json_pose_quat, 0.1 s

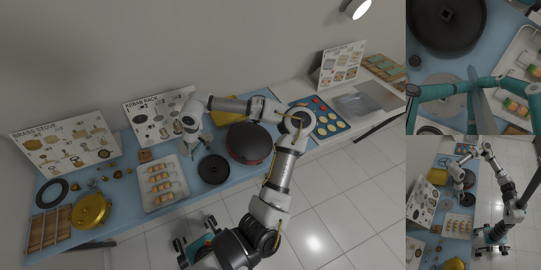R 490 -177 183, 0 6 -100, 16 99 6, 6, tips 0 -7 198, 12 5 199, -8 3 199. Base. Camera 141 -42 930, 46 -27 -85, -50 -86 0
{"arm": {"position": [0.490, -0.177, 0.183], "rotation": [0.003, -0.078, -0.996, -0.032], "gripper": 0.006, "thumb": [0.000, -0.007, 0.198], "index": [0.012, 0.005, 0.199], "middle": [-0.008, 0.003, 0.199]}, "base": [0.000, 0.000, 0.000]}

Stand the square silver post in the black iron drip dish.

{"arm": {"position": [0.448, -0.223, 0.174], "rotation": [0.011, -0.078, -0.996, -0.034], "gripper": 0.000, "thumb": [0.000, 0.000, 0.196], "index": [-0.002, -0.002, 0.194], "middle": [0.007, -0.003, 0.193]}}
